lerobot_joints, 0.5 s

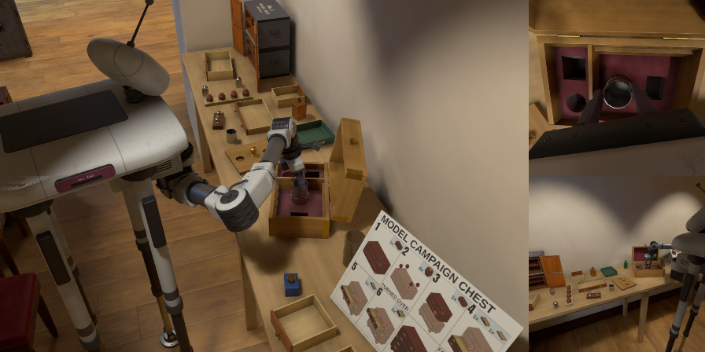R joints 87 106 -74 130 -81 85 65, 622 -125 114, 25 -9 -96, -32 -95 1, 50. Torso joints 535. Base. Camera -56 -1166 1115, 36 70 -62, 88 -48 -3
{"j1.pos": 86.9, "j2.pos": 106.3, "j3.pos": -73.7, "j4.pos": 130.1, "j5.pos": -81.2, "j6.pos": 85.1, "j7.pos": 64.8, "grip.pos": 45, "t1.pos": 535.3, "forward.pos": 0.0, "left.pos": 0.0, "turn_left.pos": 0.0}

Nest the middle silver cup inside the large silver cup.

{"j1.pos": 86.8, "j2.pos": 105.7, "j3.pos": -75.3, "j4.pos": 130.8, "j5.pos": -82.7, "j6.pos": 84.2, "j7.pos": 65.3, "grip.pos": 36, "t1.pos": 535.3, "forward.pos": 0.0, "left.pos": 0.0, "turn_left.pos": 0.0}
